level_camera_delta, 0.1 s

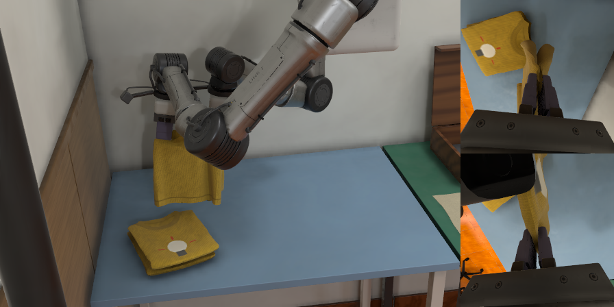R -76 644 1398, -18 98 0, -1 0 100, 8. L -208 643 1396, -19 98 0, -1 0 100, 7. Base. Camera 907, -3 45 89, 100 7 0

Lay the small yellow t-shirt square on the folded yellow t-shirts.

R495500502502497502497 L494501500502498501497 B500500500
